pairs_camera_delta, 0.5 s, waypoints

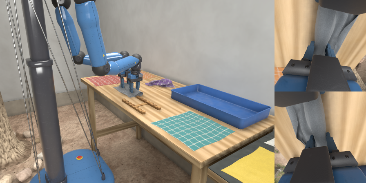R -21 -10 1425, -7 92 39, 84 -16 52, 39. L -88 -44 1521, 3 96 26, -84 16 -52, 39. Base. Camera 478, 1 -95 -32

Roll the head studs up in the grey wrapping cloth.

R: position x=+0 y=+0 z=+0 rotation rx=+0.1 ry=+0.0 rz=-0.1 grip=-19 | L: position x=+0 y=+0 z=+0 rotation rx=+0.0 ry=+0.1 rz=+0.0 grip=-22 | base forward=+0 left=+0 turn_left=+0.0
